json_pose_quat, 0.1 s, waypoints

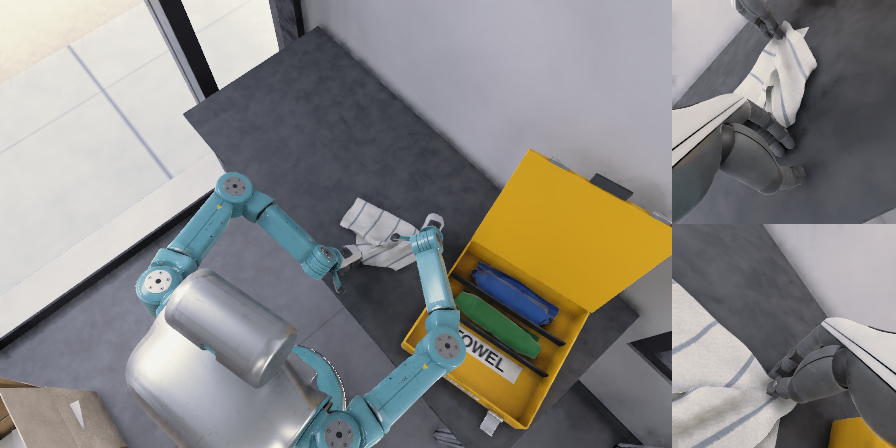R 674 -108 24, 0 0 -100, 99 17 0, 0, tips 15 39 125, 21 51 126, 6 52 126. L 450 22 18, -10 2 -99, -99 13 10, 25, tips 15 -27 124, 21 -66 125, 4 -67 125. Base. Camera 138 -251 1339, 28 27 -92, 62 -79 -4
{"right": {"position": [0.674, -0.108, 0.024], "rotation": [0.001, 0.645, 0.765, 0.000], "gripper": 0.000, "thumb": [0.015, 0.039, 0.125], "index": [0.021, 0.051, 0.126], "middle": [0.006, 0.052, 0.126]}, "left": {"position": [0.450, 0.022, 0.018], "rotation": [0.032, 0.658, -0.751, -0.039], "gripper": 0.025, "thumb": [0.015, -0.027, 0.124], "index": [0.021, -0.066, 0.125], "middle": [0.004, -0.067, 0.125]}, "base": [0.000, 0.000, 0.000]}

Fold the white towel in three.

{"right": {"position": [0.675, -0.108, 0.025], "thumb": [0.019, 0.073, 0.110], "index": [0.019, 0.028, 0.115], "middle": [0.005, 0.040, 0.120]}, "left": {"position": [0.458, 0.028, 0.038], "rotation": [0.033, 0.657, -0.752, -0.035], "thumb": [0.015, -0.026, 0.124]}}
